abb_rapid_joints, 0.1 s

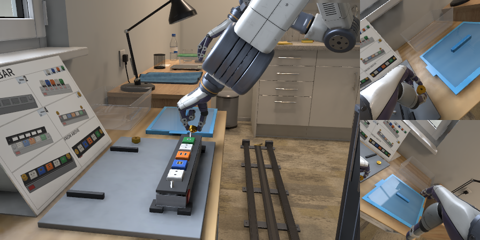R joints -35 23 39 135 46 -75 -8, 309 -410 236, 0 0 -100, 100 0 0, 96, tips 15 -12 123, 21 106 124, 4 106 125, -13 107 122, -28 104 102. L joints 33 3 -92 87 -2 -70 88, 367 -152 56, -5 -14 -99, -98 20 2, 10, tips 15 -29 124, 16 -64 125, 6 -44 66, -10 -40 58, -21 -39 53. Torso joints 848. Base. Camera 275 823 368, 13 -95 -28, -99 -14 0
T_ROB_R: MoveAbsJ [-34.9,23.0,39.3,135.4,46.2,-75.0,-7.8], vmax, fine, tool0;
T_ROB_R: g_MoveTo 96.0;
T_ROB_R: Set_thumb [14.9,-12.0,123.1];
T_ROB_R: Set_index [21.1,105.6,124.2];
T_ROB_R: Set_middle [3.9,106.3,125.3];
T_ROB_R: Set_ring [-12.6,106.7,121.6];
T_ROB_R: Set_little [-28.1,104.4,102.2];
T_ROB_L: MoveAbsJ [33.2,3.4,-92.1,86.8,-1.8,-70.1,87.8], vmax, fine, tool0;
T_ROB_L: g_MoveTo 10.0;
T_ROB_L: Set_thumb [15.3,-28.9,123.8];
T_ROB_L: Set_index [16.0,-64.4,125.2];
T_ROB_L: Set_middle [6.3,-43.5,65.7];
T_ROB_L: Set_ring [-9.6,-39.8,58.4];
T_ROB_L: Set_little [-21.2,-39.5,53.1];
Set_torso [847.6];
Set_base [0.0,0.0,0.0];

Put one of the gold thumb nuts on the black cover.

T_ROB_R: MoveAbsJ [-34.9,23.0,39.3,135.4,46.1,-75.0,-7.8], vmax, fine, tool0;
T_ROB_L: MoveAbsJ [35.3,10.0,-92.1,90.4,2.7,-57.9,83.9], vmax, fine, tool0;
T_ROB_L: g_MoveTo 0.0;
T_ROB_L: Set_thumb [16.2,-40.4,120.6];
T_ROB_L: Set_index [17.4,-52.5,121.8];
T_ROB_L: Set_middle [6.2,-43.5,64.1];
T_ROB_L: Set_ring [-9.7,-40.4,57.6];
T_ROB_L: Set_little [-20.9,-39.9,52.6];
Set_base [0.0,-0.1,0.0];
